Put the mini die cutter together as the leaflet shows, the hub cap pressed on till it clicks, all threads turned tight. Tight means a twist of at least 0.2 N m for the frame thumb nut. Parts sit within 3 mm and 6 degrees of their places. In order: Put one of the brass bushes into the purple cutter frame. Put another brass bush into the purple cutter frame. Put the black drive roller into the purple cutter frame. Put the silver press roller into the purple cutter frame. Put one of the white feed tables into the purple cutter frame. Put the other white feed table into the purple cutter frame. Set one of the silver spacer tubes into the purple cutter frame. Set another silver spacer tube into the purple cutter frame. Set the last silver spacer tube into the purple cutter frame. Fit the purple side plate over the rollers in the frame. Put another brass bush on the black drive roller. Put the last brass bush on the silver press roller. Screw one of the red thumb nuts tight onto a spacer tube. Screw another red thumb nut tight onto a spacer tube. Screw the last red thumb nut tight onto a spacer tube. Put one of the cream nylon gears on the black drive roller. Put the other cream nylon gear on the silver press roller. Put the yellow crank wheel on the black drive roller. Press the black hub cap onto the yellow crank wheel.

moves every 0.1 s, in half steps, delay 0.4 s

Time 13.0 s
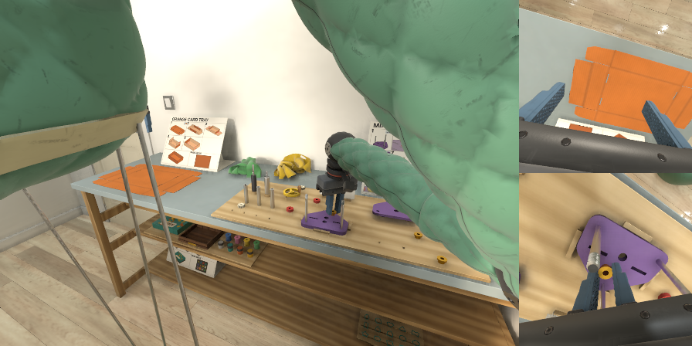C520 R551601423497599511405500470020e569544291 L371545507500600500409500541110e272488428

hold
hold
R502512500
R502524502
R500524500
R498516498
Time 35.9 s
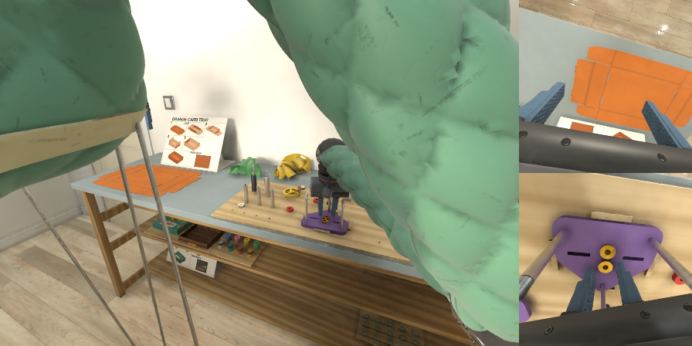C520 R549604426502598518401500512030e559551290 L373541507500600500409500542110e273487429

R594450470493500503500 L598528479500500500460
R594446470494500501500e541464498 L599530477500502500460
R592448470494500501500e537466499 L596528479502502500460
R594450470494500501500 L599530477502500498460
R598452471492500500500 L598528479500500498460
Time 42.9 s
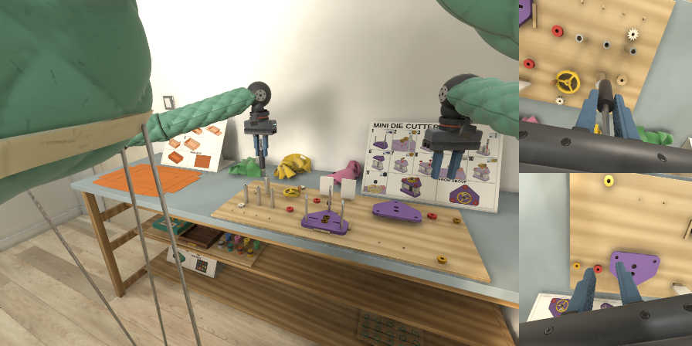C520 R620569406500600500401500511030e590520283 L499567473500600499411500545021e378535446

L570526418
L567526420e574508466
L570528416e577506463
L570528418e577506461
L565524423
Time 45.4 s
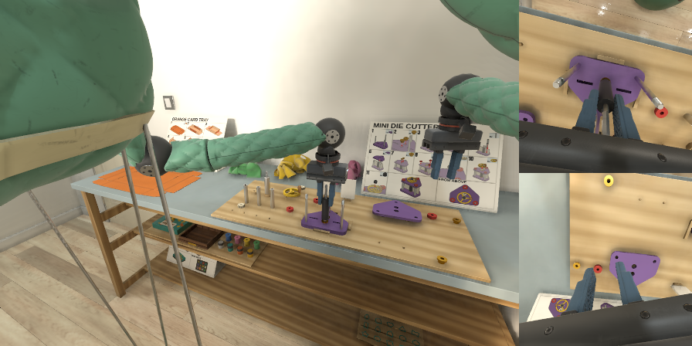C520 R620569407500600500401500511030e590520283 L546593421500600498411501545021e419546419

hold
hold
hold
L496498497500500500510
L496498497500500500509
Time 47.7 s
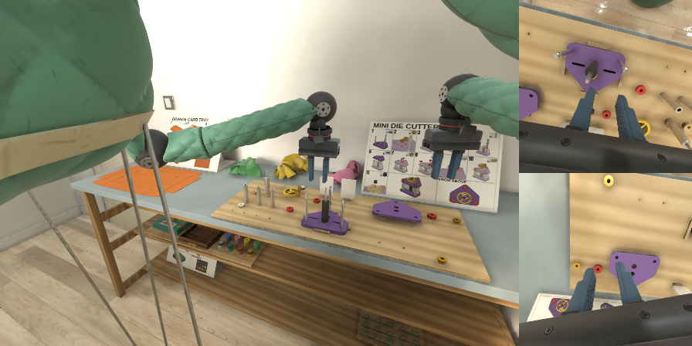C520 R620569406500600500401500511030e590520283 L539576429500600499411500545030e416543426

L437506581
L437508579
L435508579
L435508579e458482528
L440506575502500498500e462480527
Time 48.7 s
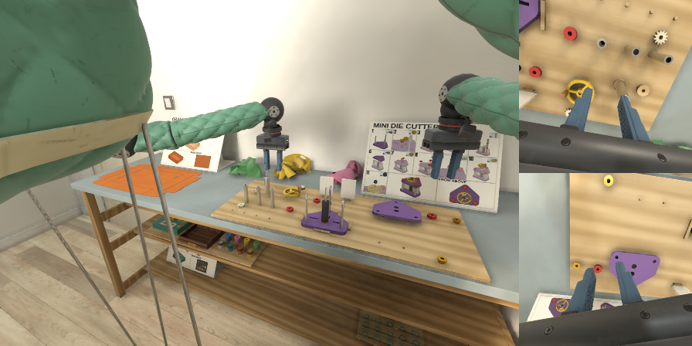C520 R620569407500600500401500511030e590520283 L507581472500600500411500545037e385538442

hold
hold
L496522499
L498546500
L498554498
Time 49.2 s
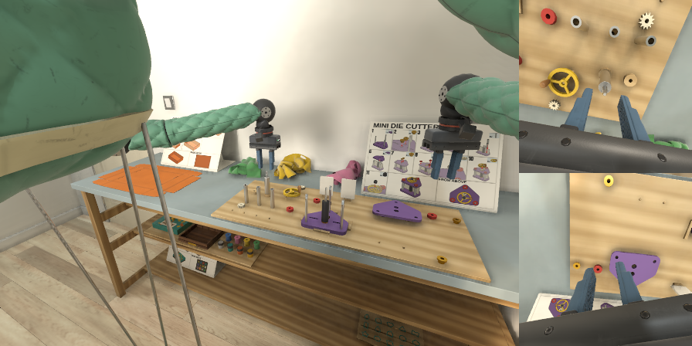C520 R620569406500600500401500511030e590519283 L502582479500600500411500545037e379537444

L498544498
L498532498
L498520498500500500500
L498510498
L496504499
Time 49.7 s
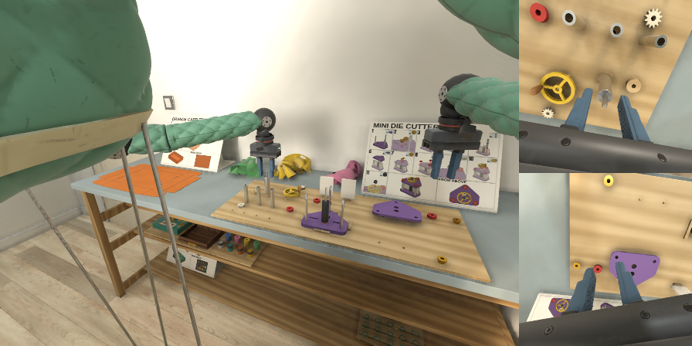C520 R620569407500600500401500511030e590519283 L502591479500600500411500545037e380539442

hold
hold
L498496498500500500463
hold
hold
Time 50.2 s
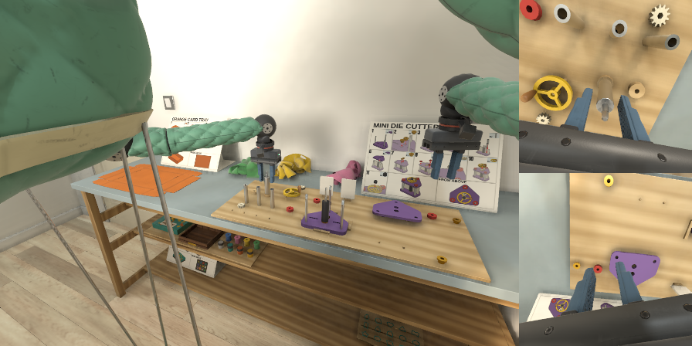C520 R620569406500600500401500511030e590519283 L502596478500600500411500545037e380540440

hold
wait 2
L498490500
L498484500
L498476500
L499470496
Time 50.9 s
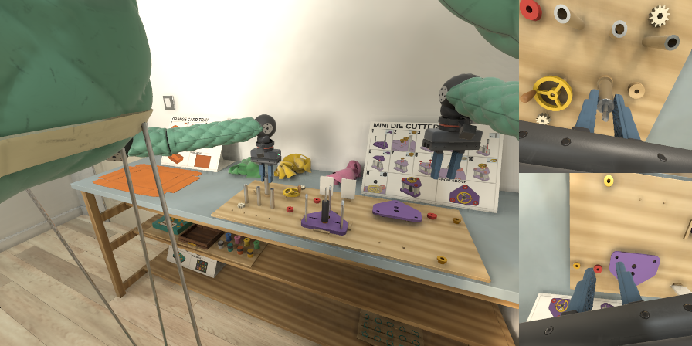C520 R620569406500600500401500511030e590519283 L502596478500600500411500545021e380540440

L509460486
L520452473
L540450455e544492503
L551456441e558496497
L561458431e567498491
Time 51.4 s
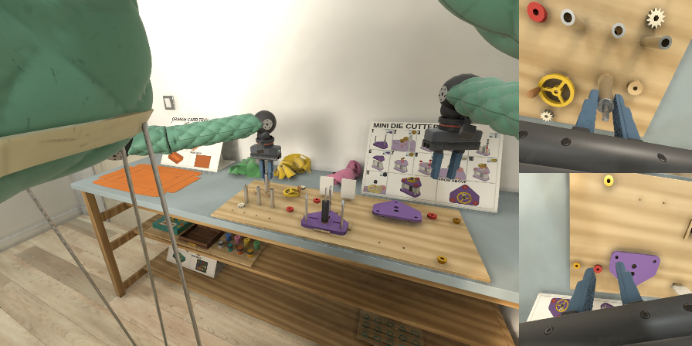C520 R620569407500600500401500511030e590519283 L502591478500600500411500545021e380539441

L564458425e572500486
L562456427e573498484
L560458426e573496482
L562456427e577494481
L564456427e580492479
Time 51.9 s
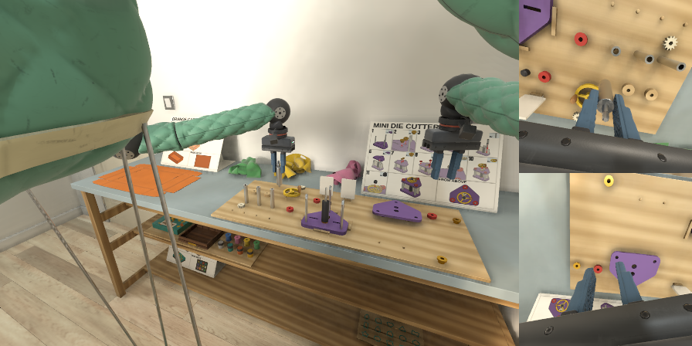C520 R620569406500600500401500511030e590520283 L515580464500600500411500545021e389539440

L564456427e580492478
L564456427e582488476
L559458428e579488475
L554462434e575486474
L544480446e560490476
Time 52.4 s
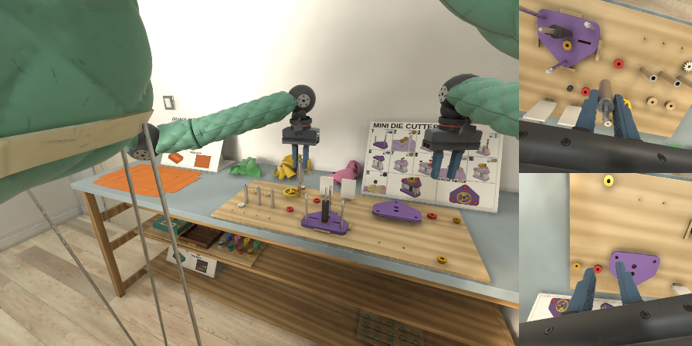C520 R620569406500600500401500511030e590520283 L532570445500600500411500545021e406539436

L530502461e545494479
L515536478e524504480
L504564493e508510481
L498578498e502512482
L496580499
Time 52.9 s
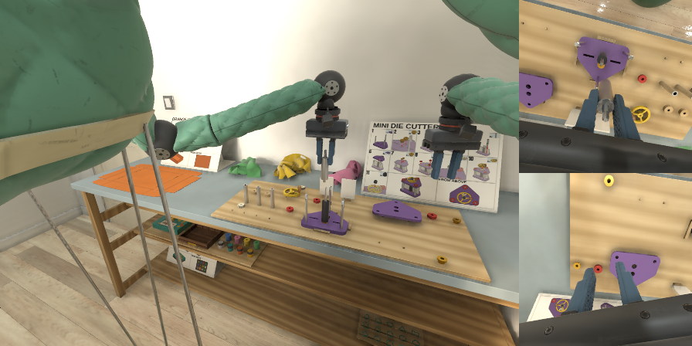C520 R620569406500600500401500511030e590520283 L547563428500600500411500545021e423537429

L496566499
L496548497
L498522498
hold
hold
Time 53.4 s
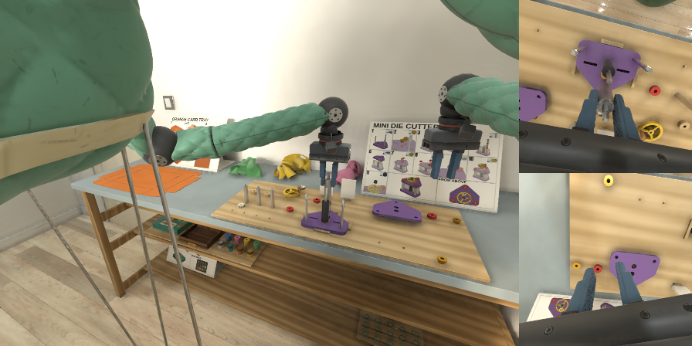C520 R620569407500600500401500511030e590520283 L548582427500600499411500545021e423541424

hold
hold
L496512499
L496528499
L496528499
L498514498
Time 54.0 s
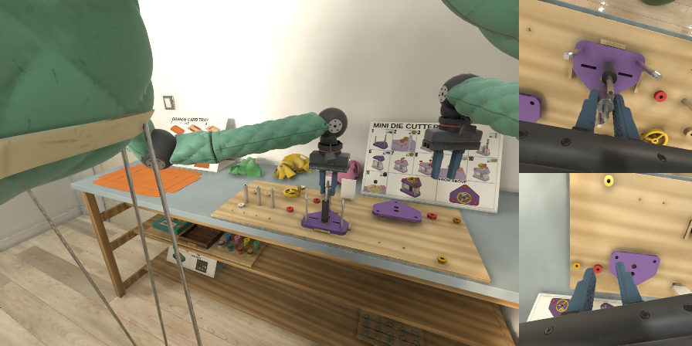C520 R620569406500600500401500511030e590520283 L549587426500600500411500545021e422542423

L498506498
hold
hold
hold
L496502499
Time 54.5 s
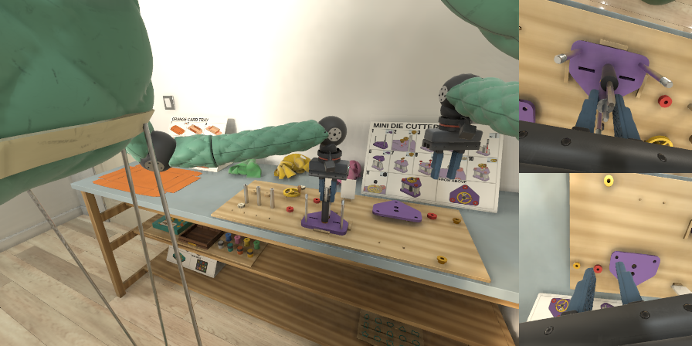C520 R620569406500600500401500511030e590520283 L549593426500600500411500545021e422544421

L496510499
L498508500
hold
hold
hold
L496496499500500500510
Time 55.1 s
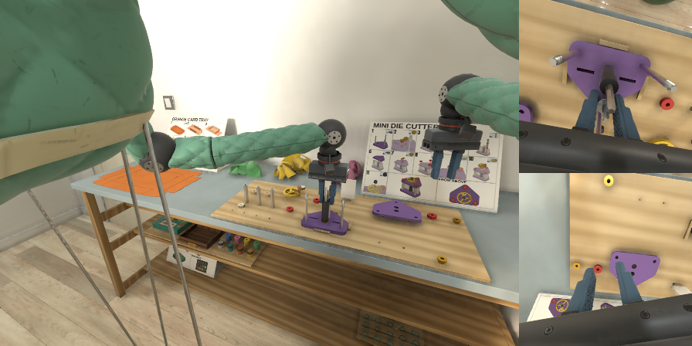C520 R620569406500600500401500511030e590520283 L548595426500600500411500545021e421544421

L496496499500500500509
hold
hold
hold
hold
L498468498
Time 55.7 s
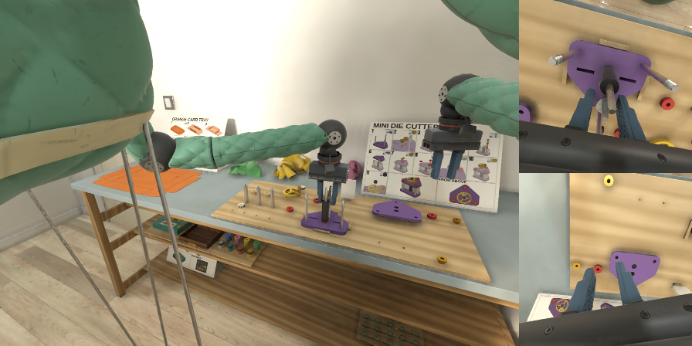C520 R620569406500600500401500511030e590520283 L548595426500600500411500545030e422544421

L498440500500502500500e515482515
L501432506500508500500e518474524
L501444516500516500500e519470528
L505462534500534500500
L508480549500552500490
L512492564498566500500
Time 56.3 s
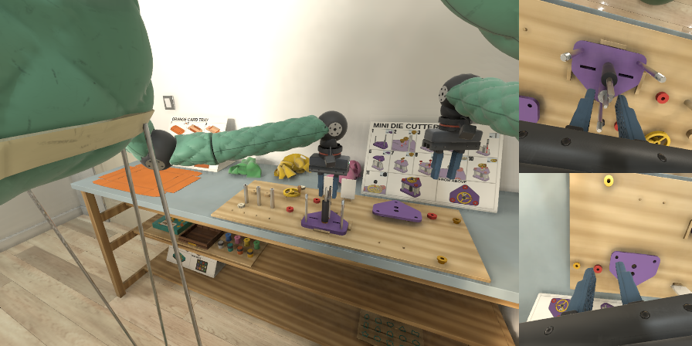C520 R620569406500600500401500511030e590520283 L549587427500600500411500546030e422543422

L514498572498576500500
L515502577500580498500
L515504575500582498500
L515504577500582498500
L515506577500582498500
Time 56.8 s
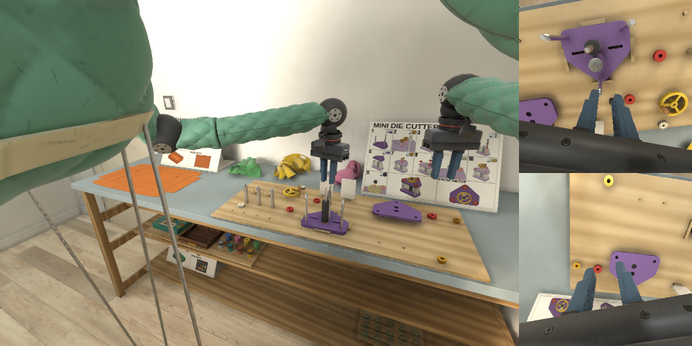C520 R620569407500600500401500511030e590520283 L551581439499600499439500579020e424533433

L514508572500578498500e545444519
L513508564500568498500e547450512
L508504551500554498500
L505502536500540500500
L501500516502520500500
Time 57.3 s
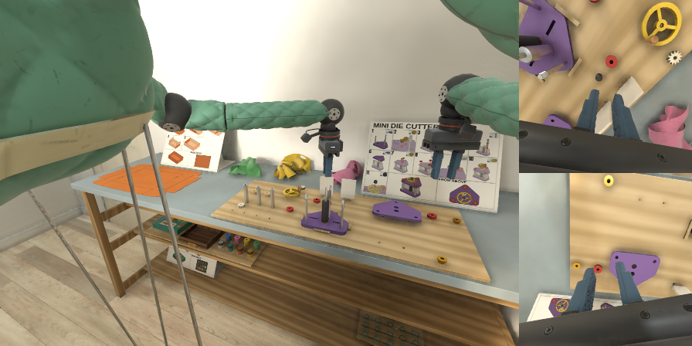C520 R620569406500600500401500511030e590520283 L556584459500600499509501600020e429519443

hold
L496496499500500498500
hold
L498498500
L498514498500502500500
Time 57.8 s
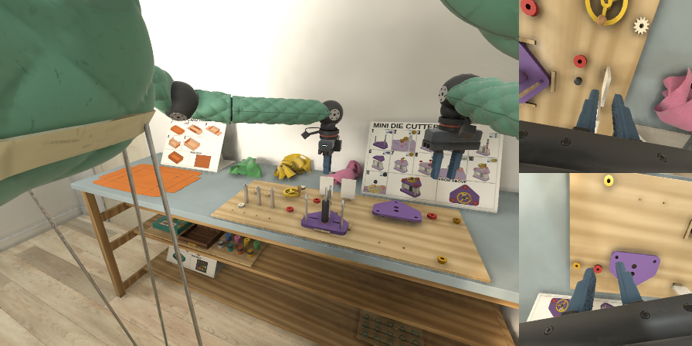C520 R620569407500600500401500511030e590520283 L559586470500600500544501590020e434511446

L498530498
L498536498
L498532498
L496522499
L494514499
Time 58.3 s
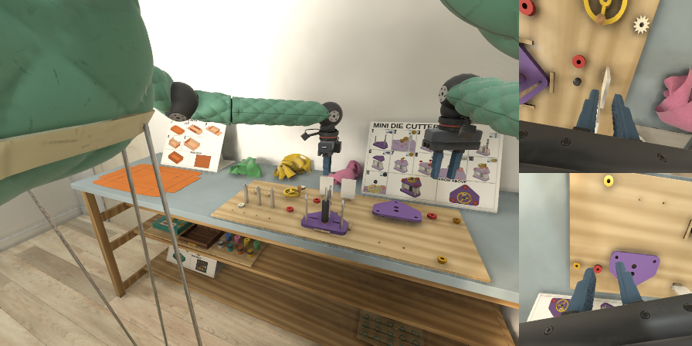C520 R620569406500600500401500511030e590520283 L559588470500600499545501589020e435512446

L496506499
hold
hold
L498496500500500500480
hold
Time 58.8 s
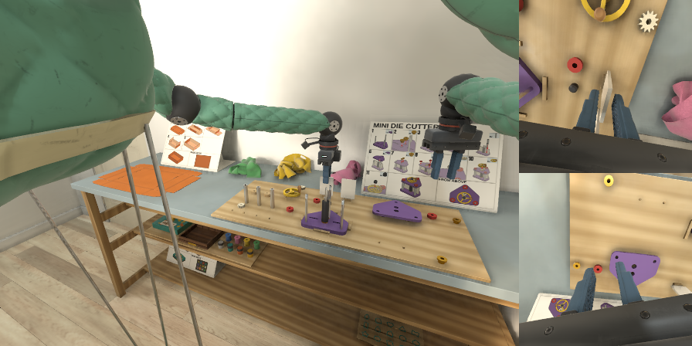C520 R620569406500600500401500511030e590520283 L559595469500600499545501589020e436514443

hold
hold
hold
hold
hold
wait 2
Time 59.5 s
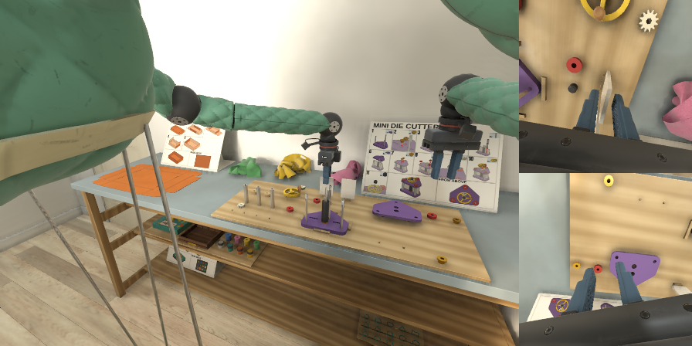C520 R620569406500600500401500511030e590520283 L559596470500600499545501589020e437514443

hold
L496492497
L496486497
L496482499
L496476497
L492464490
L488450479
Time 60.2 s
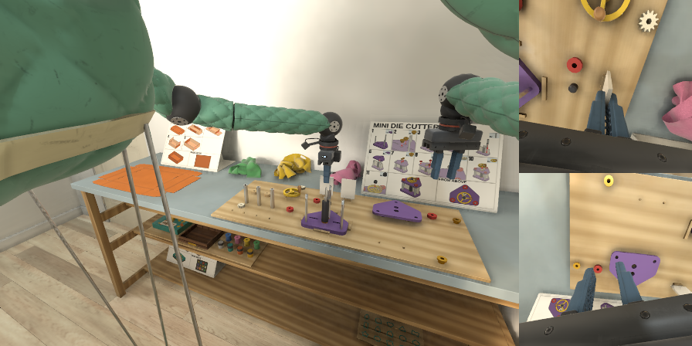C520 R620569406500600500401500511030e590520283 L559595469500600500545500589004e436514443

L478440459e483494515
L468434436500500500500e472498519
L459432422
L458432418
L458432416
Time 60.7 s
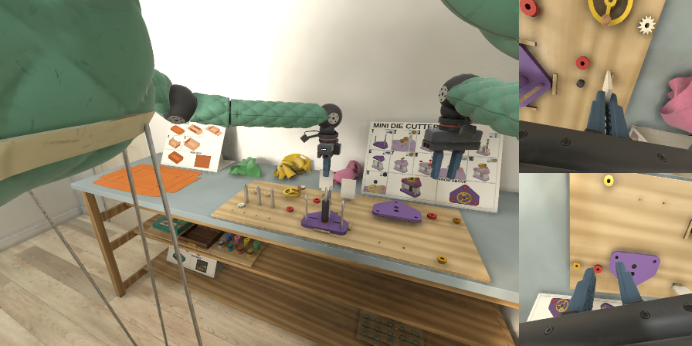C520 R620569407500600500401500511030e590520283 L558587467500600500545500589004e433513446

L458434416
L458444414
L458458416
L462476425
L469498441e496512491
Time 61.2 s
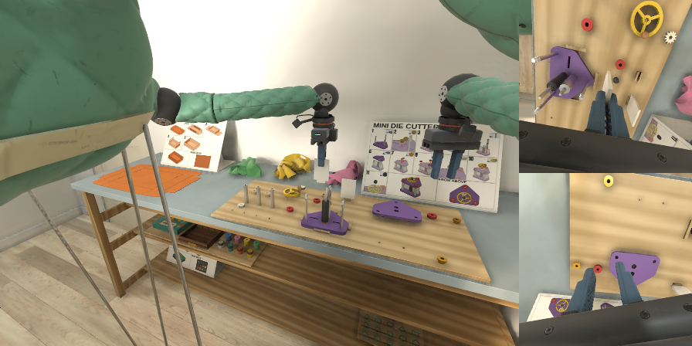C520 R620569406500600500401500511030e590520283 L547569446501600500545499589004e421515451

L481534463
L491564486
L495588495
L498590498
L498576498
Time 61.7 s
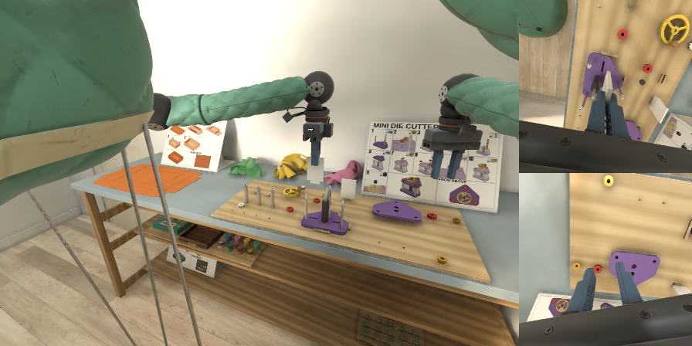C520 R620569406500600500401500511030e590520283 L539563428500600500545500589004e414519451

L496554497
L496524499
hold
L496498499
hold
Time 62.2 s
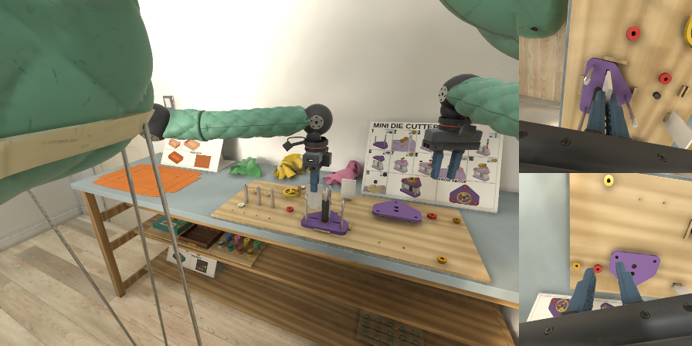C520 R620569407500600500401500511030e590520283 L538585427500600499545501589004e413526446

L498500500
L498514500
L496528499
L496528499
L498518500
L498506500
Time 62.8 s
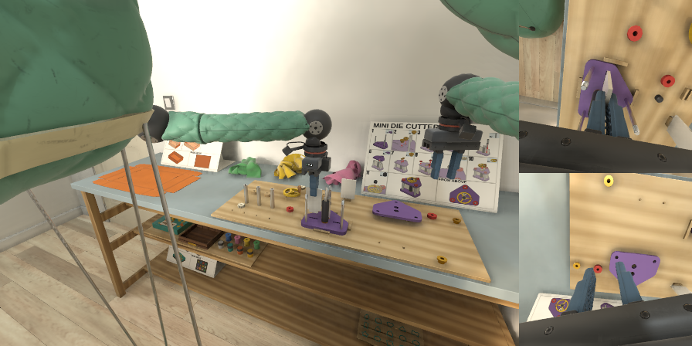C520 R620569406500600500401500511030e590520283 L538587427500600500545500589004e412527445

hold
hold
L498500500
L498498502
hold
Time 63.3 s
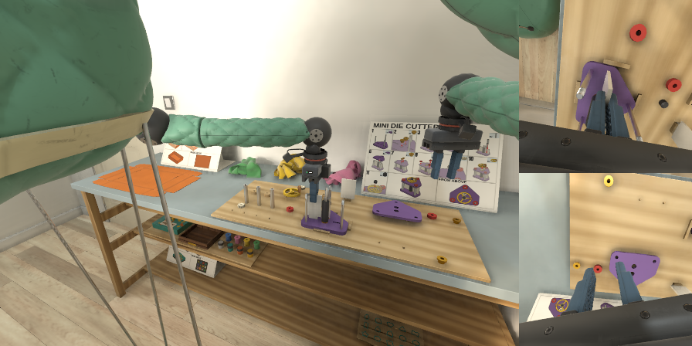C520 R620569406500600500401500511030e590520283 L538593427500600500545500589004e412529443

hold
L496498497
L495498495
hold
L495498495
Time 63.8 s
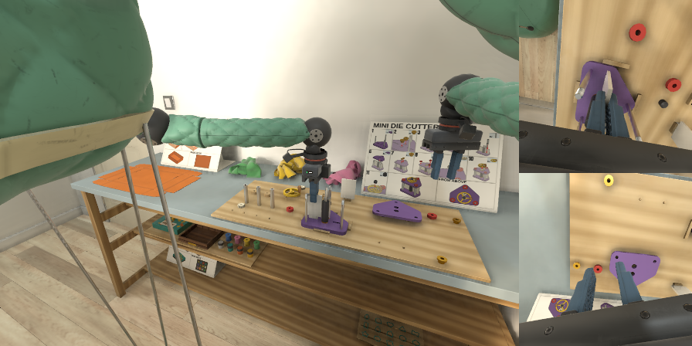C520 R620569407500600500401500511030e590520283 L538593427500600499545501589004e412529443

L496500497
L498500500
L498500500
hold
hold
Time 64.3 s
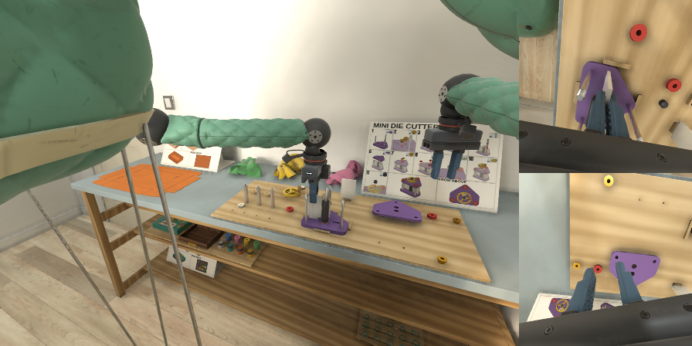C520 R620569406500600500401500511030e590520283 L538593427501600501545499589004e412529443

hold
L496502499
L496508499
hold
hold
hold
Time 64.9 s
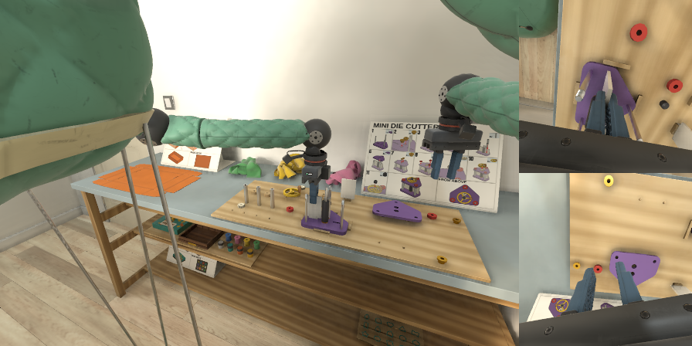C520 R620569406500600500401500511030e590520283 L538594427500600500545500589004e412530443

L498498498500500500513
hold
hold
L496498499
hold
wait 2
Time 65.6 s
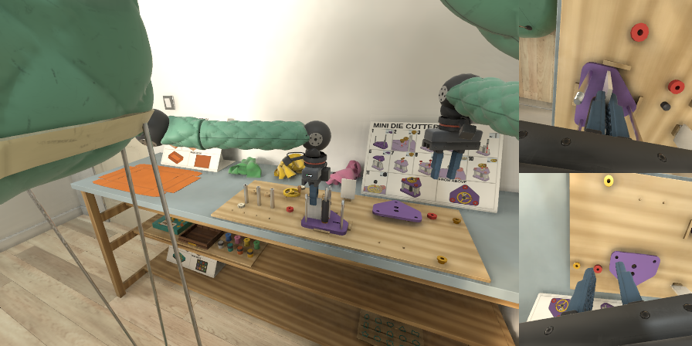C520 R620569406500600500401500511030e590520283 L538595427500600500545500589012e412530442

L498464500
L500434500e515476517
L507428507
L515440515
L537462530
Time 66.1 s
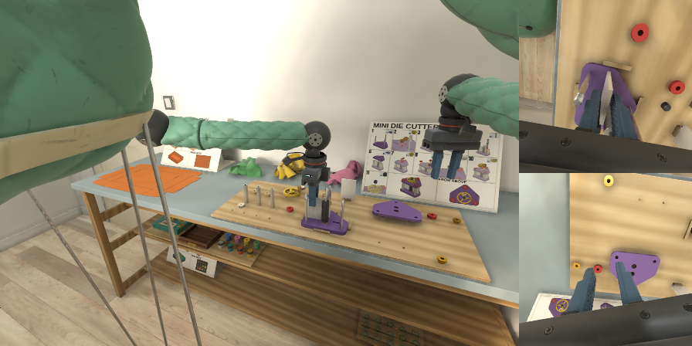C520 R620569406500600500401500511030e590520283 L538595427500600500545500589017e412530442

L557480548500500500503
L570494559
L576498569
L580504569
L582508570
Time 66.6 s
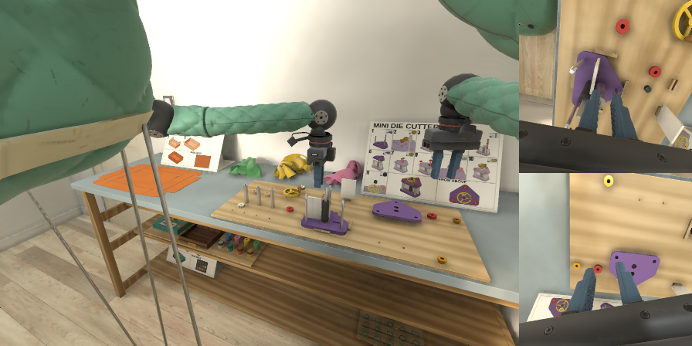C520 R620569406500600500401500511030e590520283 L544581432500600500545500589017e416524446

L576510567
L569512561
L555508550
L539504537
L516500520
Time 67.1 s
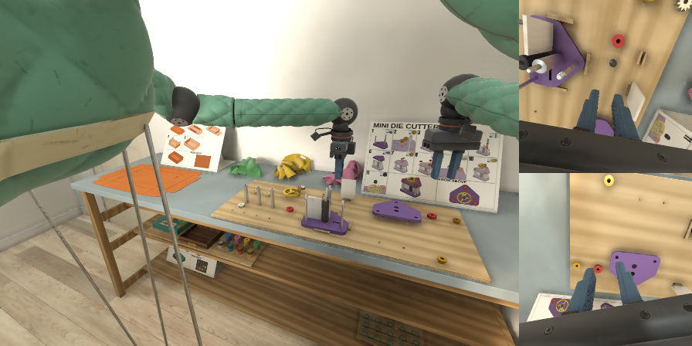C520 R620569407500600500401500511030e590520283 L565583450500600499545501589020e437515442

hold
L496498499
hold
hold
L496516499
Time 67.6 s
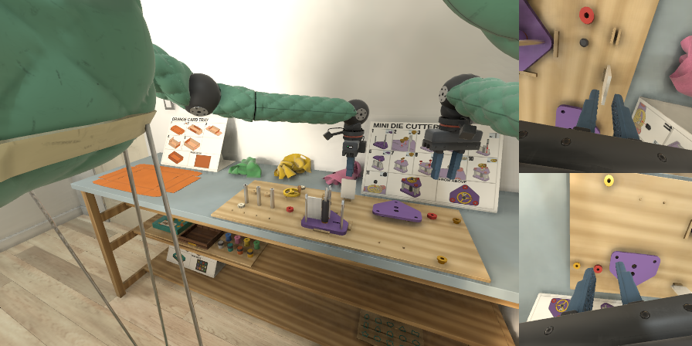C520 R620569406500600500401500511030e590520283 L577585460500600499545501589020e453507435

L494534499
L494538499
L496530499e539488467
L496520497
L496512499
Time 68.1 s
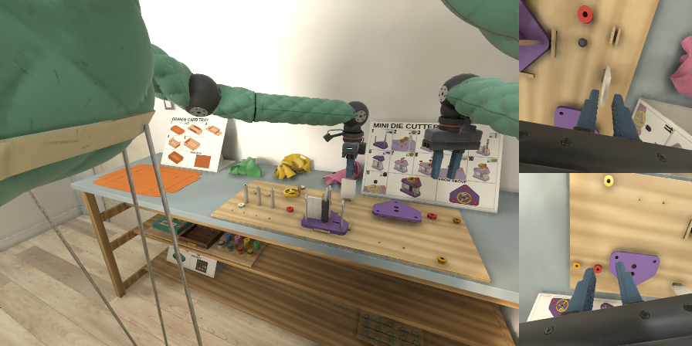C520 R620569406500600500401500511030e590520283 L577588460500600500545500589020e454507434

L496504499
L494500499
hold
L496496497
L496496497500500500480
